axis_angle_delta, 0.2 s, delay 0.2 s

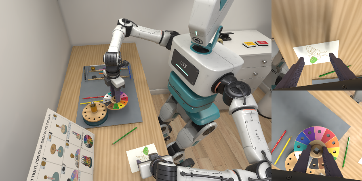R 484 -93 982, 1 0 -100, -24 97 0, 34. L 448 256 892, -6 -50 -87, 99 -12 0, 76. Base. Camera 622 487 1640, -29 -64 -71, -92 39 2

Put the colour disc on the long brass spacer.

right position: 0.9 -0.1 1.2; rotation: 0.00 0.00 -1.00 17.3; gripper: 0.0
left position: 0.0 0.0 0.0
base: 0.0 0.0 0.0
